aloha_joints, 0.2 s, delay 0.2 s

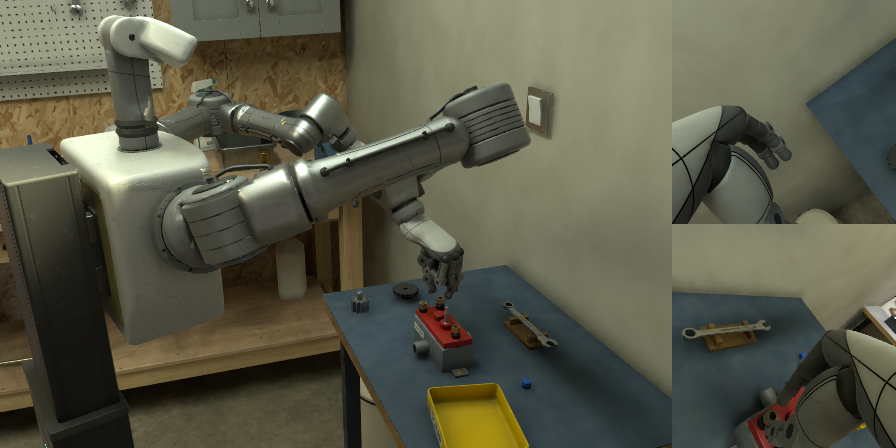R joints 101 47 -103 107 -97 96 -27, 533 -182 104, 0 0 -100, 26 -97 0, 9, tips 16 33 134, 17 68 136, 7 48 69, -11 46 62. L joints 73 62 -67 130 55 -74 70, 605 127 182, 0 0 -100, -95 31 0, 67, tips 12 -9 134, 26 -92 136, 6 -93 136, -11 -44 71. Torso joints 705. Base. Camera -232 -1016 692, 50 78 -37, 83 -55 -4
[1.269, 1.073, -1.168, 2.261, 0.958, -1.295, 1.217, 0.64, 0.012, -0.009, 0.134, 0.026, -0.092, 0.136, 0.006, -0.093, 0.136, -0.011, -0.044, 0.071, 1.758, 0.815, -1.799, 1.864, -1.689, 1.672, -0.474, 0.08, 0.016, 0.033, 0.134, 0.017, 0.068, 0.136, 0.007, 0.048, 0.069, -0.011, 0.046, 0.062, 0.705, 0.000, 0.000, 0.000]

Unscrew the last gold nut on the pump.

[1.268, 1.073, -1.168, 2.261, 0.958, -1.296, 1.217, 0.64, 0.012, -0.009, 0.134, 0.026, -0.092, 0.136, 0.006, -0.093, 0.136, -0.011, -0.044, 0.071, 1.751, 0.774, -1.836, 1.645, -1.318, 1.750, -0.038, 0.10, 0.016, 0.032, 0.134, 0.017, 0.070, 0.135, 0.007, 0.047, 0.077, -0.011, 0.044, 0.070, 0.705, 0.000, 0.000, 0.000]
